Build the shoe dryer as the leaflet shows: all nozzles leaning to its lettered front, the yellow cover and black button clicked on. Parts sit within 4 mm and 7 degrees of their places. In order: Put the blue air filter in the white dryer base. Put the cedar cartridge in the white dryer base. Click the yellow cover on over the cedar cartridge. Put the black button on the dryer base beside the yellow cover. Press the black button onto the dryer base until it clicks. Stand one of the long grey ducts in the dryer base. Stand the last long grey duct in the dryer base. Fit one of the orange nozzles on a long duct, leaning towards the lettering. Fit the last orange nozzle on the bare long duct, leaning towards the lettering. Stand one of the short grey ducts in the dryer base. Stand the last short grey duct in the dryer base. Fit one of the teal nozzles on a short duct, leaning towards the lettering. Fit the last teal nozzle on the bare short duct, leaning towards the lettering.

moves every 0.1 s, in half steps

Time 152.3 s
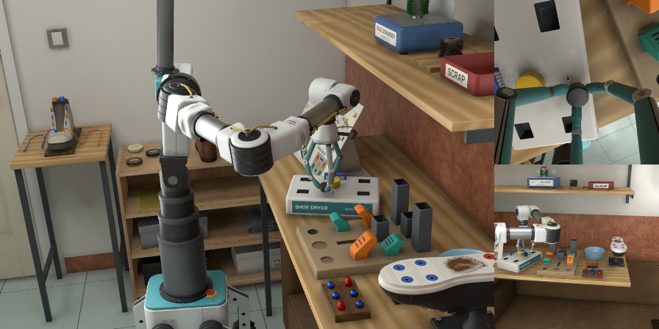C522 R549699680499600500422499437025t500482698i517510699m484510699e495641612

R538496513497550502500
R530498511498542501500
R517498508497526499500
hold
hold
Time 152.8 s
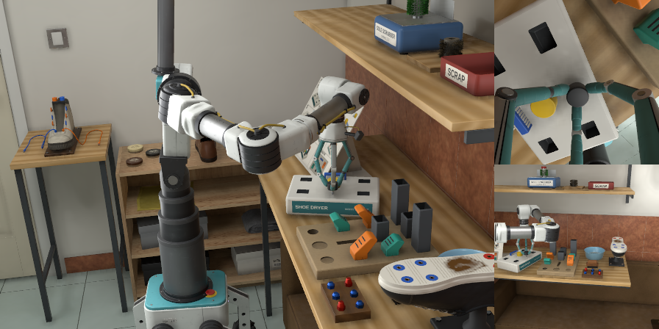C522 R554699682498600499409497459025t500482698i517510699m484510699e500642616

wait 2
R497498502500500500500
R498502504501500504500
R498506504501500509500i476486490
R499510503501500509500
R499512503
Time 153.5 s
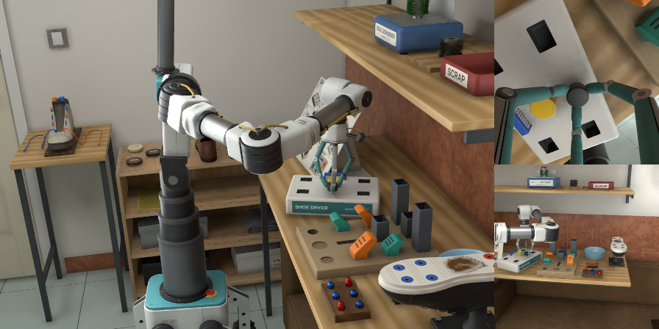C522 R554700682494600499409495459025t500482698i517510699m484510699e501642617

R498512501
R498512501
R498514501
R498514501
R497518502
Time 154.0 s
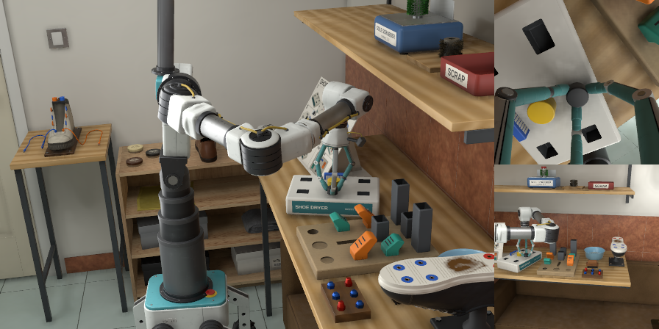C522 R554703682493600499409494460025t500482698i517511699m484510699e501643617

R497514502
R497514502
R497518502
R498498501
R498496501
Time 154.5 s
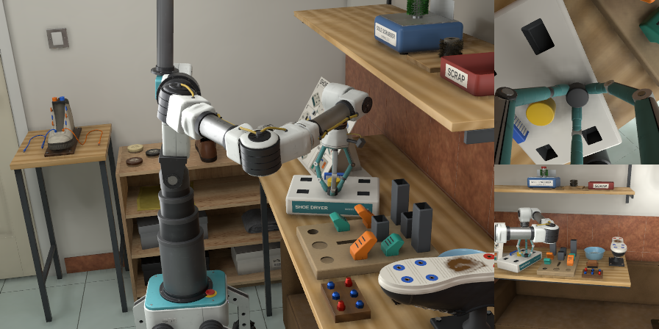C522 R554704682494600499409494460025t500482698i517510698m484509698e501644617

hold
hold
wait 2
R498498504t500509498i486491495m514492495
Rt500502499i498498499m503499499
Rt500499500i501500500m499500500
